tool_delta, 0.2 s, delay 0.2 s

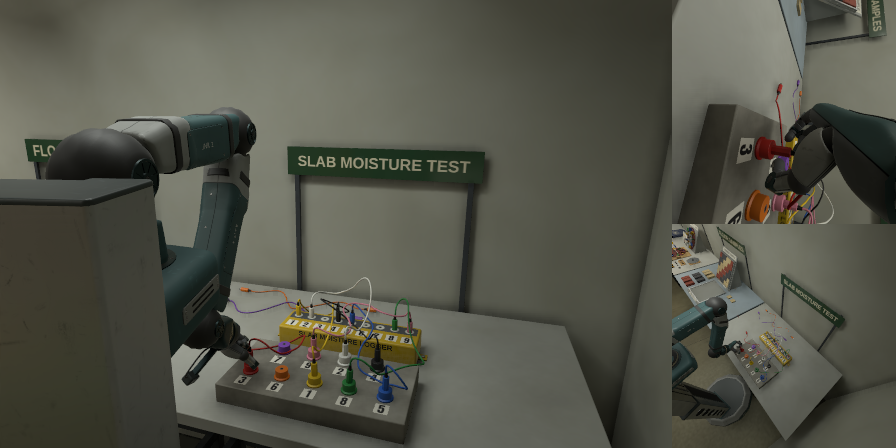R -182 521 849, 56 75 34, -47 -4 88, 19, tips 16 23 107, 17 71 108, 7 43 69. Base. Camera 597, 0 25 97, 100 0 0

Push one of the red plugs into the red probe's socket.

R495516453492500496498t500501500i500499500m499500507 B500500500
